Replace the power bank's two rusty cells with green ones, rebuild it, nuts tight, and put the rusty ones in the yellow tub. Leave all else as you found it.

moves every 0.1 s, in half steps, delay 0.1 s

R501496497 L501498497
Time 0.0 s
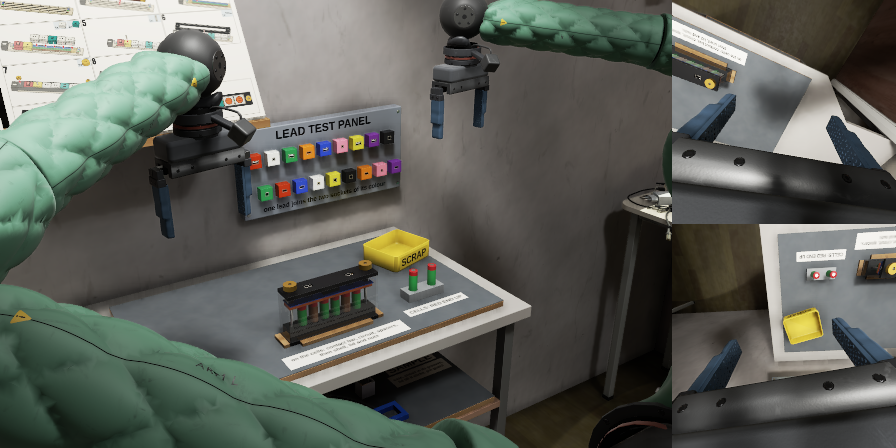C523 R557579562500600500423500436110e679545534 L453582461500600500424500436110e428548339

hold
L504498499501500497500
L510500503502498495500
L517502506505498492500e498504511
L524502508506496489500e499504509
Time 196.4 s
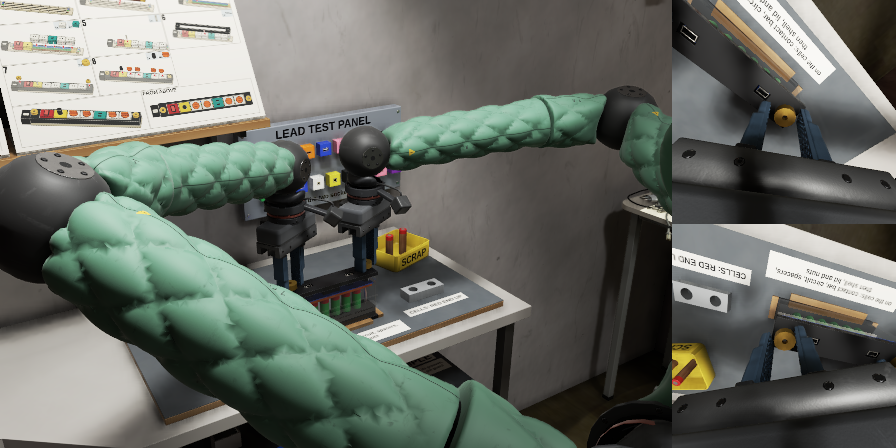C523 R510630520500600500447500415022e633569547 L477630501500600500449500414033e436547383

L501496497
R502496499502508499500 L501496497501508502500
R502496499502544499497 L501496497501544502500
R502496499500584500500e490490495 L501496497500584500497e487538509
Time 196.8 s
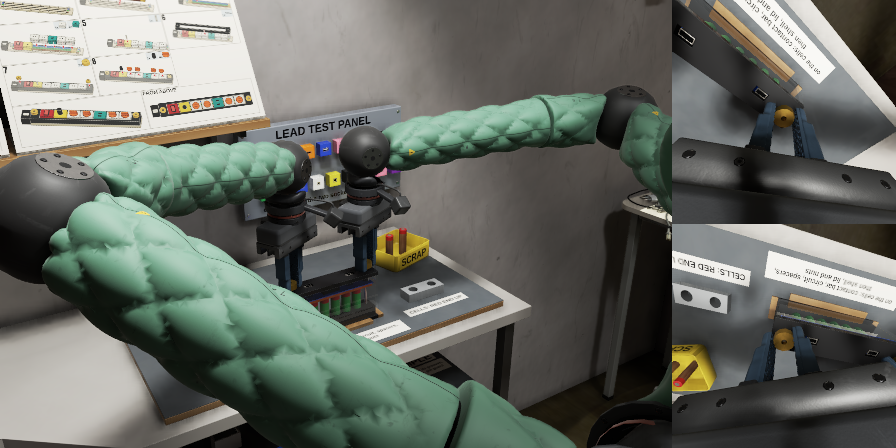C523 R510630520500600500442500419022e633569547 L477630501499600500444499417022e436547383

R499496498500604500500 L501496497499604498500e487540509
R502496499500612500500 L501498497499610498500
R502496499500612500500 L502498499500610500500e487542511
R502496499500610500500e489482494 L502498499500608500500e491536510
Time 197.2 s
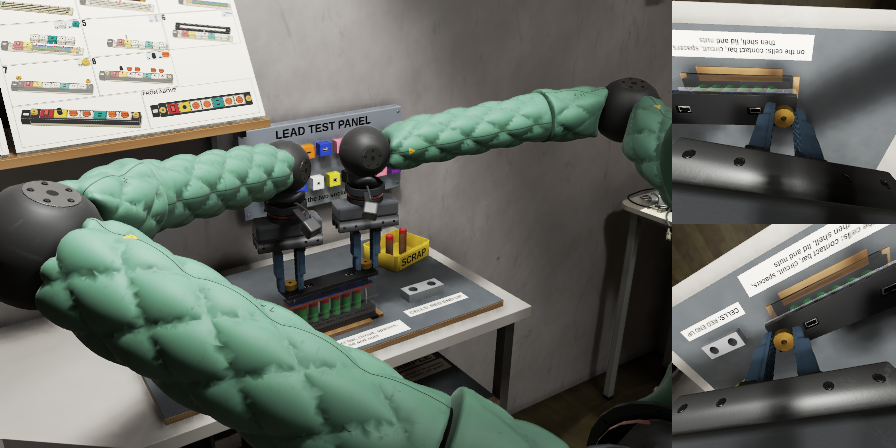C523 R510630520500600500402500481022e633565546 L477630500500600500402500478022e433554383

R502496499502608499500 L502496499500608500500
R502496499502610499500 L502496499500610500500e492538512
R502496499500608500500e489482494 L502498499500610500500
R502496499500608500500 L504498499499608498500
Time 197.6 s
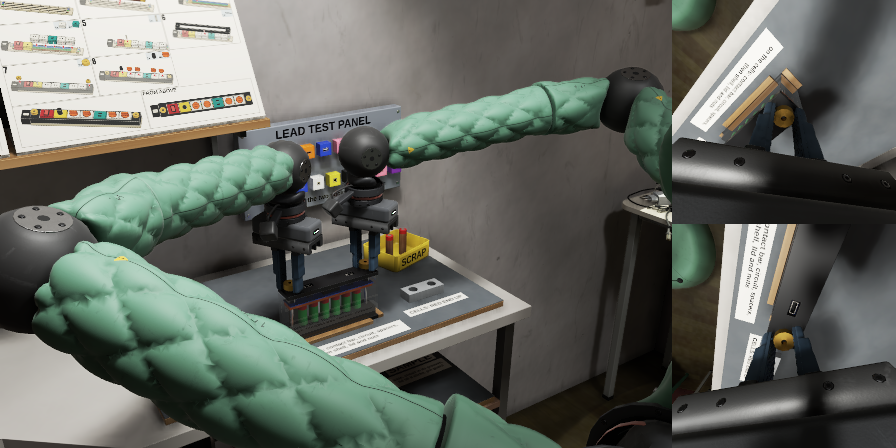C523 R510630520500600500418500557022e633560545 L476630501499600500416499555022e431560383

R502496499500608500500e486480492 L504498499499608498500e494534511
R502496499500606500500 L504498499500606500500
R502496499500608500500e486478491 L504496499500608500500e496530512
R502496499500610500500 L504498499500610500500
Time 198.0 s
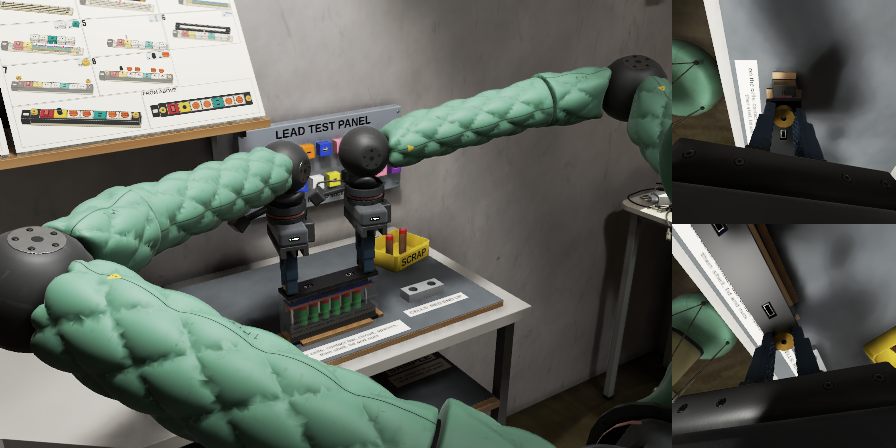C523 R510630520500600500483500598022e633555543 L476630500499600500480500598022e430565383

R502496499502608499500 L504498499500608500500e495530510
R502496499502610499500 L504498499500610500500
R502496499500608500500e482474486 L504498499499608498500e496528512
R502496499500610500500 L504498499499610498500
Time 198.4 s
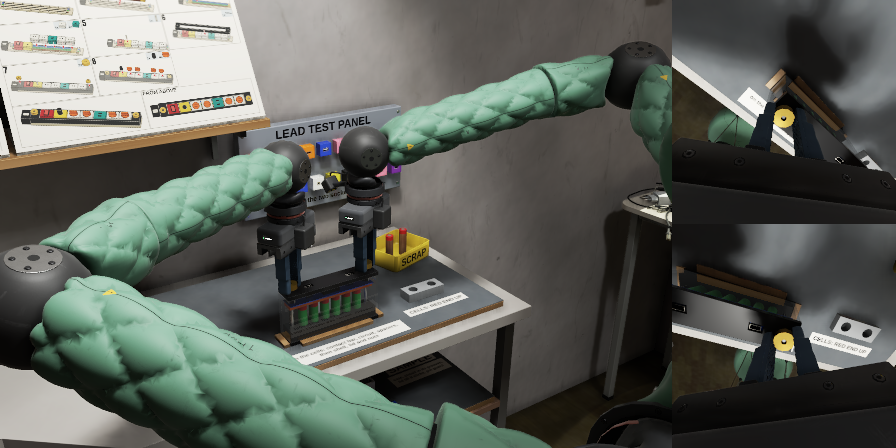C523 R510630520500600500559500581022e632548540 L476630501499600500556500583022e428570384

R501496497500608500500 L503496497500608500500e498526511
R501496497500610500500 L503496497500610500500
R501496497500608500500e478468481 L503496497500608500500e498524511
R502496499499600498511 L503498497500600500511
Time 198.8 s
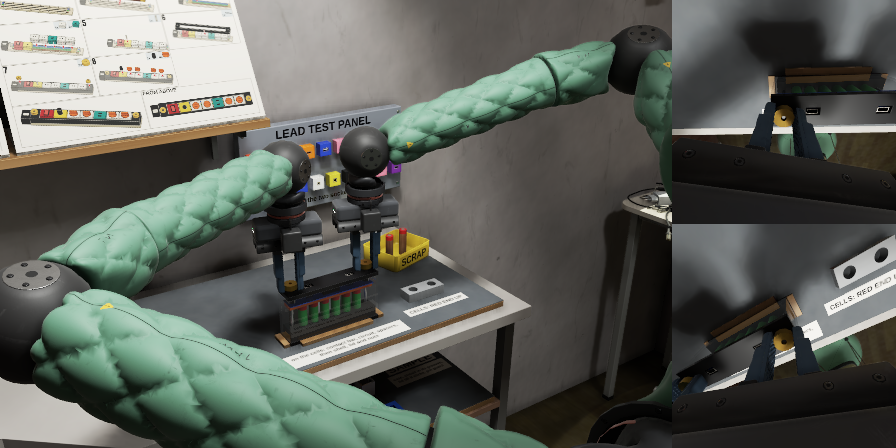C523 R510630520499600500600501505022e631539535 L477630501500600500600500508022e427575384

R502496499499564498500 L503496497500564500500
R502496499502526499500 L501496497499526498500
hold
L502500499500500500500
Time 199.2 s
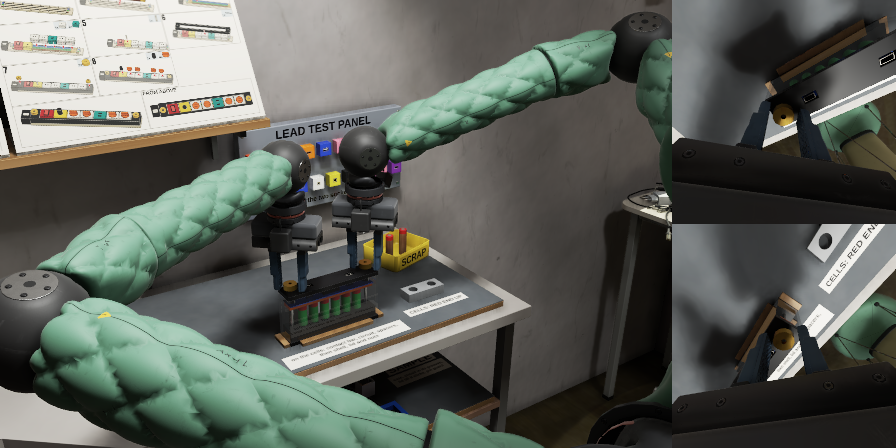C523 R510630520500600500597500476033e630535533 L477630500500600500598500479033e427577384

hold
hold
hold
R499498498500456500500 L501496497500456500500e505492509
R501498497500410500500 L501496497500412500500
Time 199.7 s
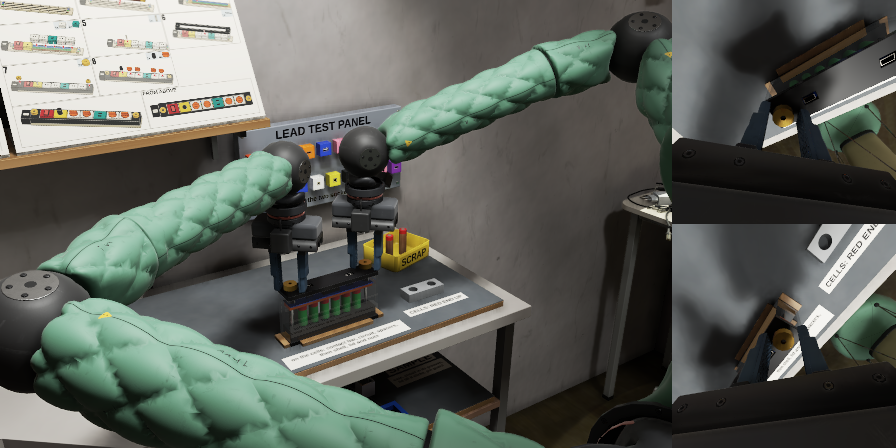C523 R510630520500600500597500476033e630535533 L477630501500600500598500479033e427577384

R502498499500392500500e495548526 L502496499500392500500e505490509
R502496499500392500500 L502498499500390500500
R501496497500394500500 L501496497500392500500e505488509
R501498497500394500500 L501498497500394500500
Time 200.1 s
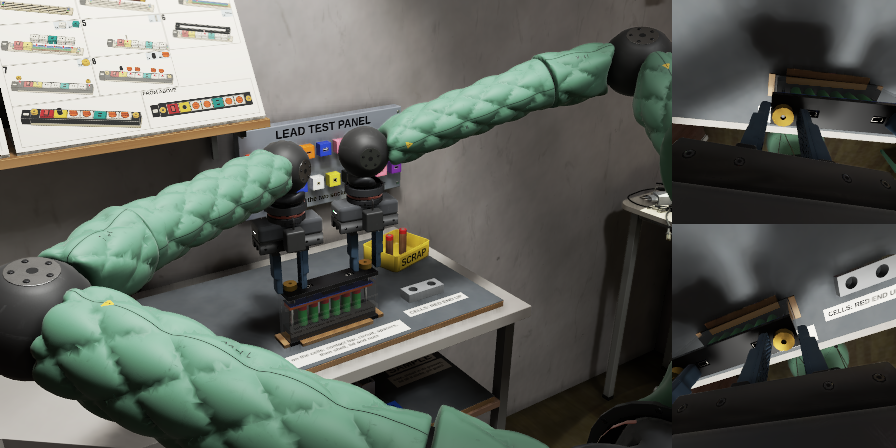C523 R510630520500600500589500546033e631543537 L477630501500600500587500549033e428573384

R501498497500392500500e491540516 L502496499500394500500e507486508
R501498497500390500500 L501496497500390500500
R499496498500392500500e492538514 L499494498500392500500e505486509
R502498499500392500500 L499498498500392500500
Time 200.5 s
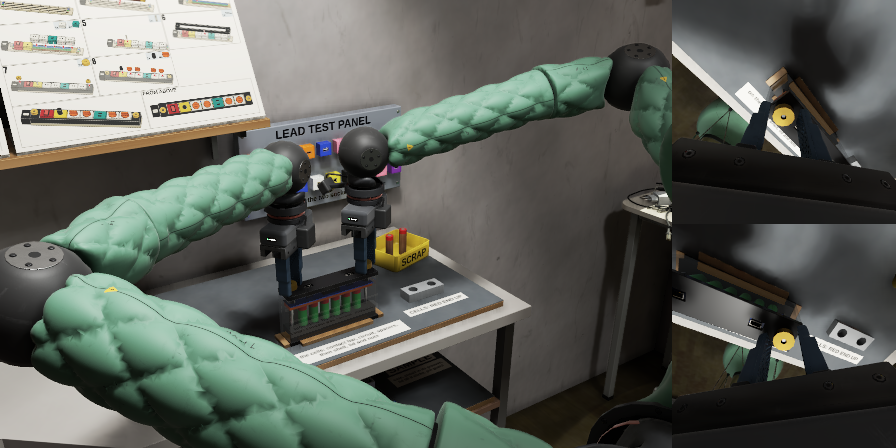C523 R510630520500600500530500596033e632550541 L477630501500600500527500596033e429569383

R501498497500390500500e492536514 L502496499500390500500e508484510
R501498497500392500500 L503498497500392500500
R499496498500394500500 L501496497500394500500e508486510
R501498497500394500500e491534510 L499498498500392500500e510482509
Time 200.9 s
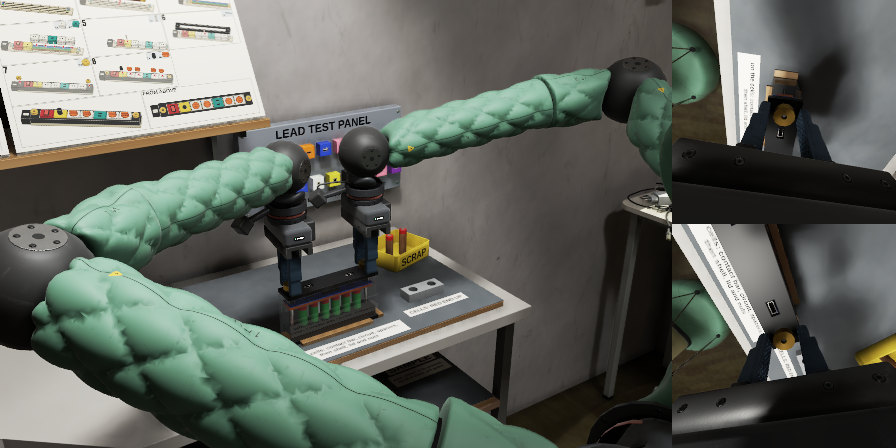C523 R510630520500600500452500588033e633556543 L477630501500600500450500586033e430564383

R501498497500394500500 L500496500500394500500
R502496499500392500500e491532510 L501496497500394500500e511482511
R500498500500392500500 L501496497500392500500
R499496498500392500500e490530508 L501496497500392500500e511480511
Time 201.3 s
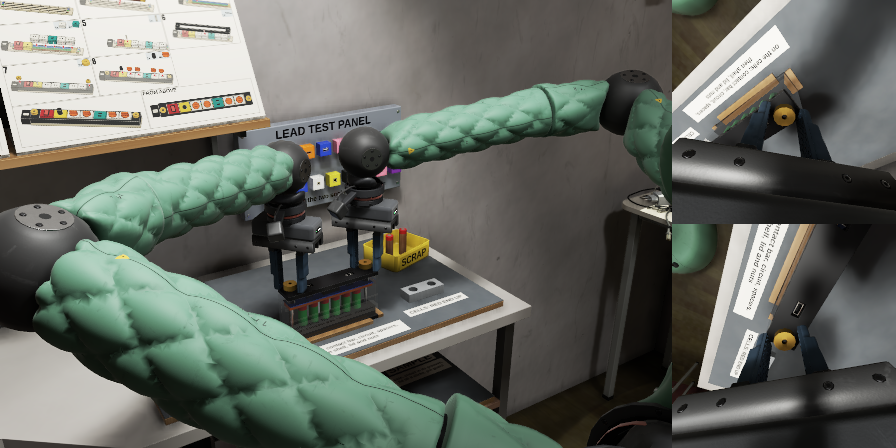C523 R510630520500600500404500527033e633562545 L477630501500600500403500525033e432558383

R501498497500392500500 L501498497500392500500
R501496497500394500500e490526506 L501498497500394500500e513480512
R501500497500392500500 L501496497500392500500
R501496497500398500500 L502496499500398500500e513478512
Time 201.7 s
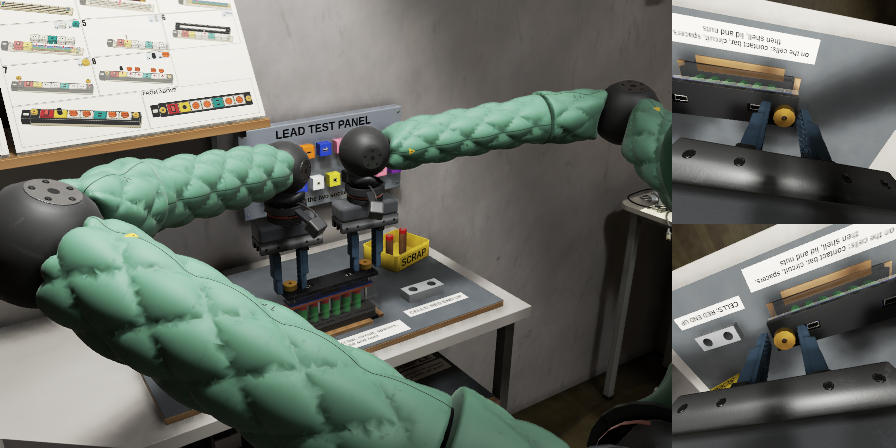C523 R510630520500600500413500450033e633567547 L477630500500600500414500448033e434552383

R501498497500436500500 L499496498500436500500
hold
L500498496500496500500
R499496498500500500487 L501498497501500502487
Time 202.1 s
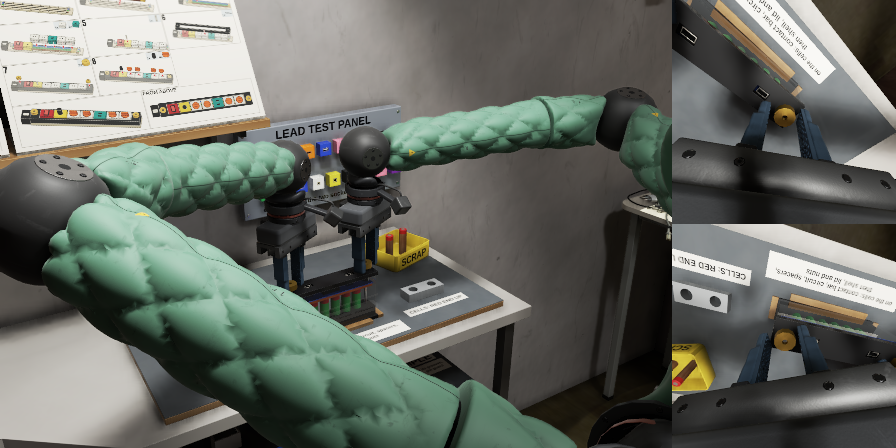C523 R510630520500600500447500416033e633570547 L477630501500600500449500414033e436548383

hold
hold
hold
R501496497502508499500 L499496498502508499500
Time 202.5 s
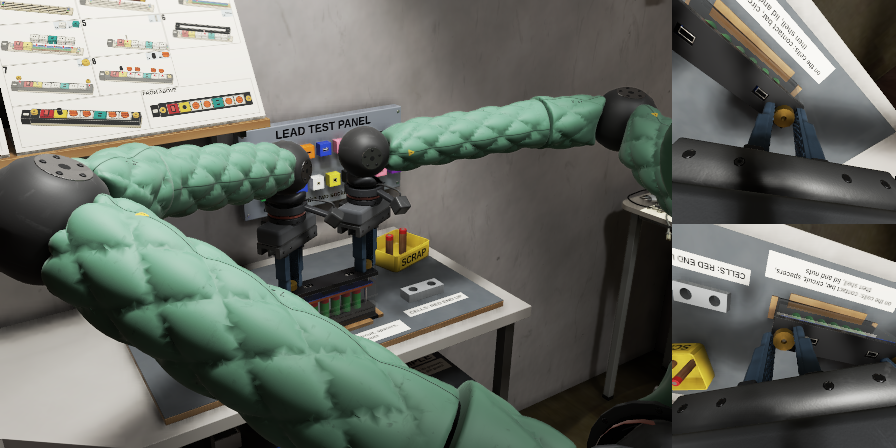C523 R510630520500600500447500415023e633570547 L477630500499600500449500414024e436548383

R501496497502544499495 L499496498500544500495
R501496497500584500500e492488495 L499496498500584500500e489536511
R502496499500604500500 L501496497499602498500
R502496499500610500500e492484495 L501496497500608500500e488540513
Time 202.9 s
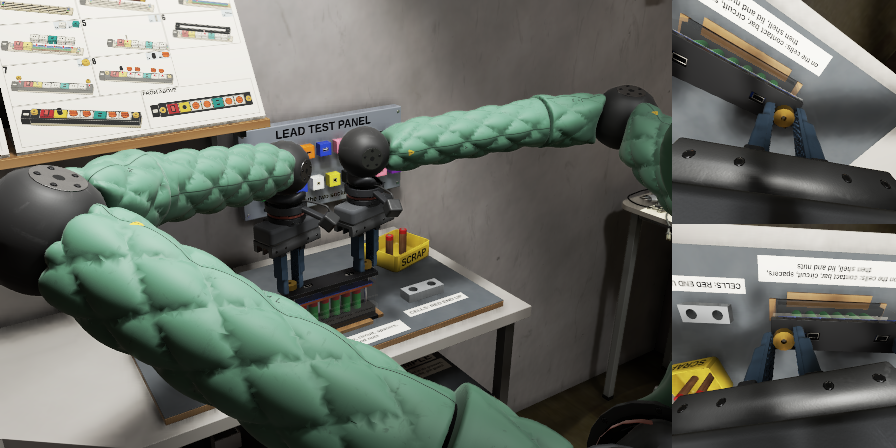C523 R510630520500600500424500436023e633568547 L477630501500600500425500434023e435551383

R501496497500606500500 L502496499500608500500
R501496497500606500500e490484495 L502496499500608500500e492536512
R501496497500608500500 L504498499500608500500
R501496497500608500500e489484494 L504496499500606500500e492534512
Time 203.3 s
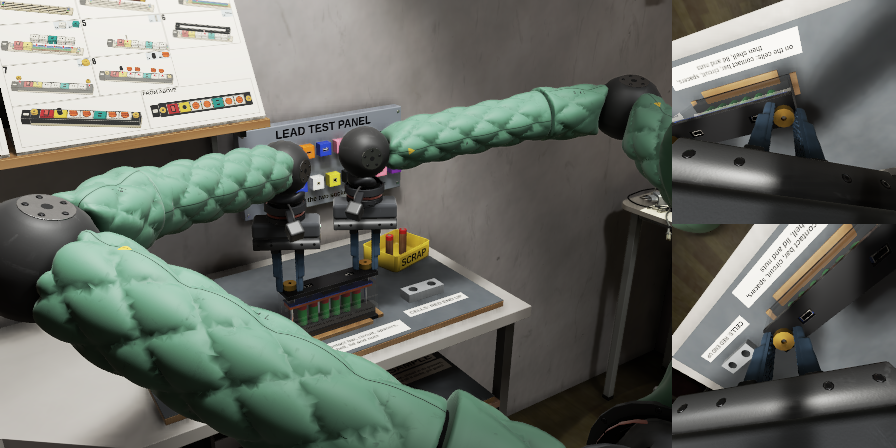C523 R510630520500600500402500520023e633562545 L476630500500600500402500518023e431559383

R501496497500610500500 L504496499500610500500
R501496497500610500500e486480492 L504496499500610500500e494532511
R499496498500606500500 L504498499500606500500
R499496498500606500500 L504496499500606500500e496530512
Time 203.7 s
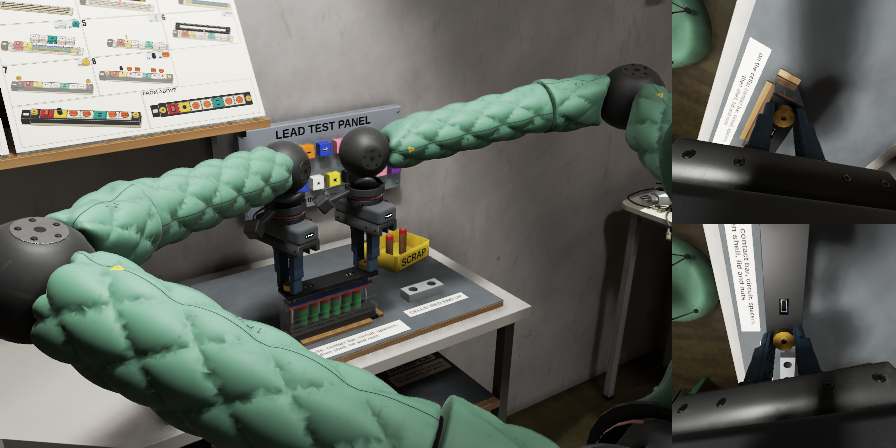C523 R510630520500600500439500579023e633558544 L476630500499600500436500577023e430563383

R499496498500608500500e486478491 L504496499499610498500
R500496500500608500500 L504496499499608498500
R500496500500608500500 L504496499500608500500e496530512
R501496497502610499500 L504498499500610500500
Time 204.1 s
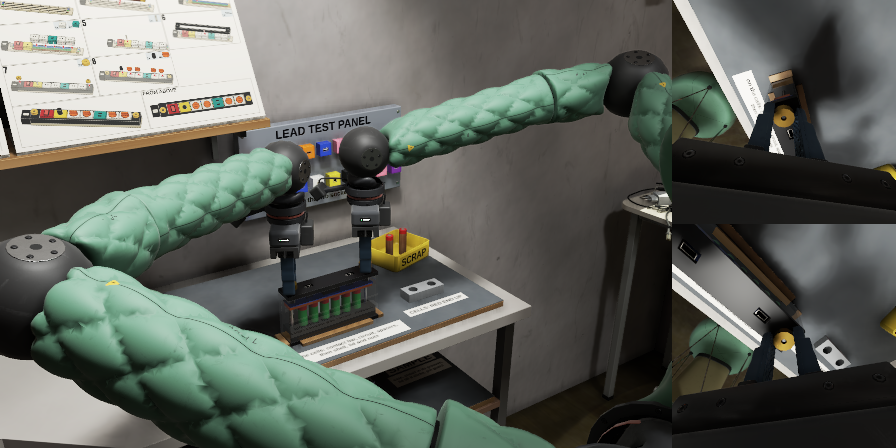C523 R510630520500600500512500599023e633552542 L476630501500600500510500600023e429568383

R501496497502608499500e482474486 L504498499500608500500e495526510
R502496499500608500500 L503496497499608498500
R500496500500610500500e481472484 L503496497499610498500e496528512
R500496500500608500500 L503498497500608500500
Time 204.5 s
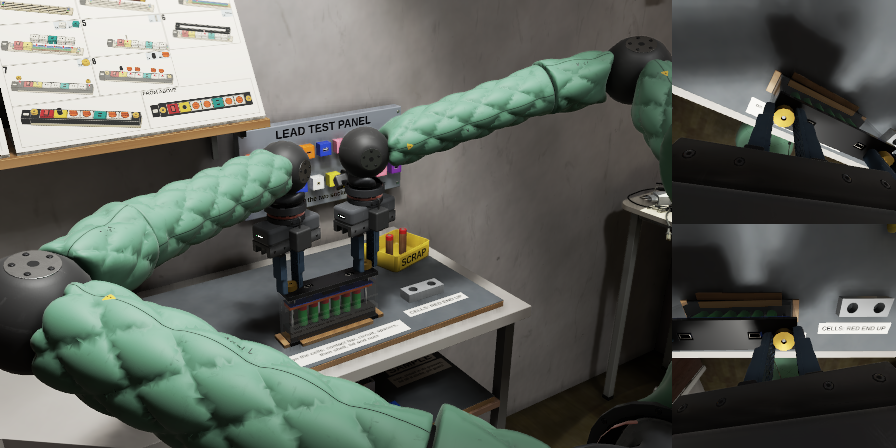C523 R510630520500600500580500560023e632545539 L476630501500600500578500562023e428572384

R502496499500608500500e478470483 L503498497500608500500e498524511
R502496499502602499510 L503498497500602500510
R502496499502564499500 L503498497500566500500
R502496499500522500500 L501498497
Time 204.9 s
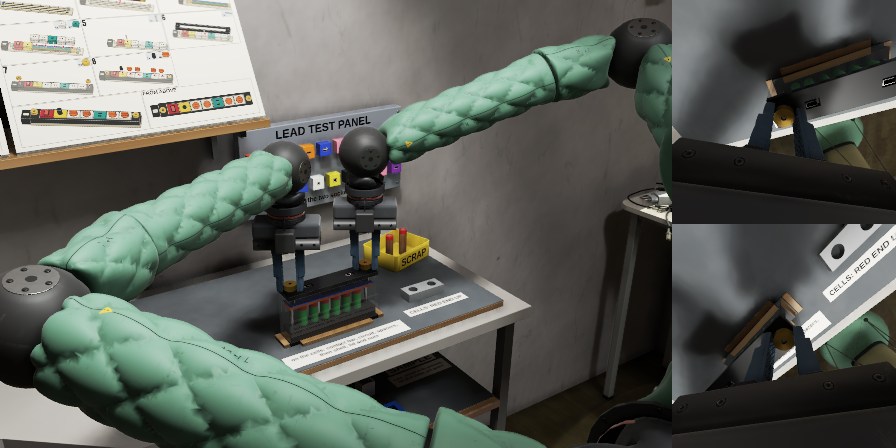C523 R510630520500600500599500486023e630537534 L477630501500600500599500489030e427576384

R502496499500504500500
hold
hold
L501496497500500500500
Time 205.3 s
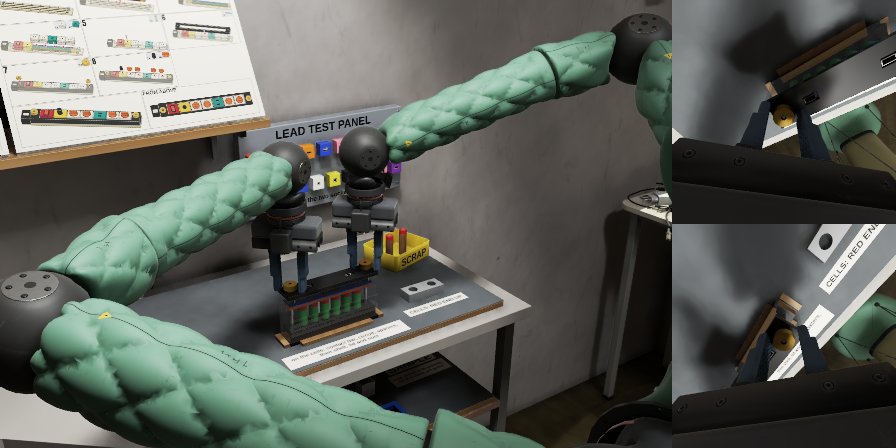C523 R510630520500600500597500476033e630536534 L477630501500600500598500479033e427577384

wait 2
R499498498500456500500 L501498497500456500500e504498509
R499498498500412500500 L501498497500412500500
R502498499500394500500e494548524 L502496499500394500500e507488508
R504498499500392500500 L502498499500392500500
